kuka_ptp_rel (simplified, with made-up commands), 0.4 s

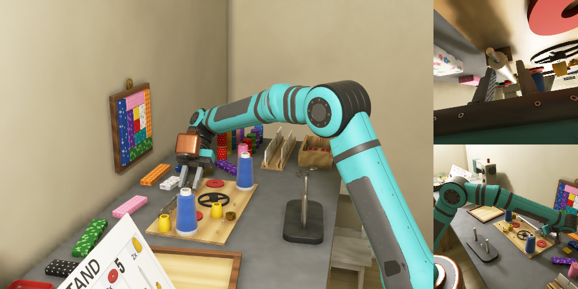R joints 19 29 81 37 100 -130, 826 -128 30, -23 71 -67, -95 -30 0, 34. Base. Camera 30 867 572, 54 -78 -31, -82 -57 0

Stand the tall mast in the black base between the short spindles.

PTP_REL {A1 0.03, A2 -0.05, A3 -0.05, A4 0.06, A5 0.16, A6 0.06}
GRIP(0.0)
